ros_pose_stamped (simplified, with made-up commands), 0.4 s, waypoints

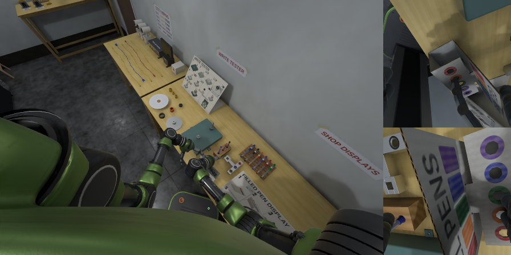R 374 -30 92, 21 -18 -96, -71 64 -28, 126, tips 0 -75 145, 12 74 147, -12 74 146. L 375 86 116, -31 -41 -86, 45 -86 24, 126, tips 0 75 145, 12 -74 147, -12 -74 147. Base. Camera 96 18 1020, 48 13 -87, 26 -97 0
right_pose: {position: {x: 0.3743, y: -0.0300, z: 0.0924}, orientation: {x: -0.404, y: 0.904, z: -0.129, w: 0.060}}
right_gripper: {position: 0.1261}
right_thumb: {thumb_x: 0.0000, thumb_y: -0.0751, thumb_z: 0.1452}
right_index: {index_x: 0.0115, index_y: 0.0737, index_z: 0.1468}
right_middle: {middle_x: -0.0115, middle_y: 0.0741, middle_z: 0.1462}
left_pose: {position: {x: 0.3751, y: 0.0864, z: 0.1163}, orientation: {x: 0.942, y: 0.203, z: -0.203, w: 0.173}}
left_gripper: {position: 0.1261}
left_thumb: {thumb_x: 0.0000, thumb_y: 0.0750, thumb_z: 0.1454}
left_index: {index_x: 0.0115, index_y: -0.0741, index_z: 0.1465}
left_middle: {middle_x: -0.0115, middle_y: -0.0737, middle_z: 0.1466}
base: {forward: 0.0000, left: 0.0000, turn_left: 0.000}

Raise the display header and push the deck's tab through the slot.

right_pose: {position: {x: 0.3735, y: -0.0306, z: 0.0901}, orientation: {x: -0.404, y: 0.903, z: -0.133, w: 0.064}}
right_gripper: {position: 0.1258}
right_thumb: {thumb_x: 0.0000, thumb_y: -0.0750, thumb_z: 0.1453}
right_index: {index_x: 0.0115, index_y: 0.0726, index_z: 0.1470}
right_middle: {middle_x: -0.0115, middle_y: 0.0733, middle_z: 0.1457}
left_pose: {position: {x: 0.3590, y: 0.0972, z: 0.1189}, orientation: {x: 0.942, y: 0.202, z: -0.203, w: 0.173}}
left_thumb: {thumb_x: 0.0000, thumb_y: 0.0744, thumb_z: 0.1459}
left_middle: {middle_x: -0.0115, middle_y: -0.0736, middle_z: 0.1466}
